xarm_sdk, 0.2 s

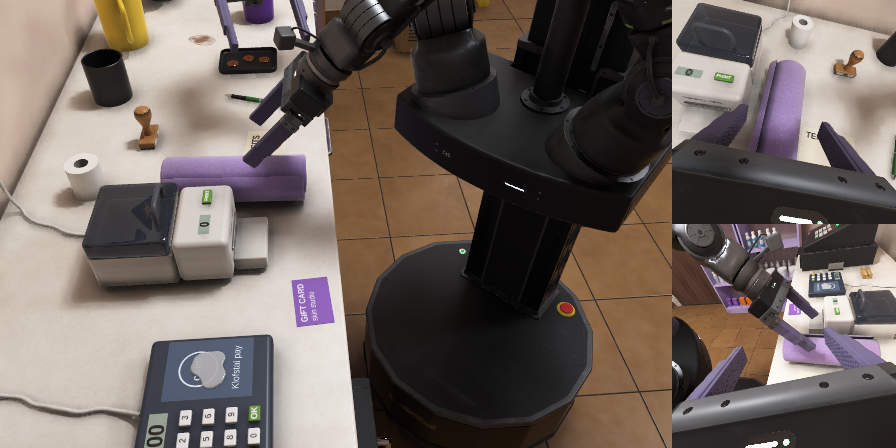R 326 -356 217, 46 76 -47, 87 -50 4, 110. L 443 -279 120, 44 -50 -74, -75 -66 0, 100. Camera 936 318 683, -53 -46 -71, -65 76 0
right.set_servo_cartesian([326.1, -355.5, 216.8, 174.9, -62.2, 64.6])
right.set_gripper_position(850)
left.set_servo_cartesian([443.2, -278.6, 120.1, 179.8, -41.9, -48.5])
left.set_gripper_position(773)

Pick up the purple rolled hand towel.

right.set_servo_cartesian([326.1, -355.4, 216.8, 174.8, -62.1, 64.7])
left.set_servo_cartesian([443.1, -278.2, 120.1, 179.9, -41.8, -48.5])
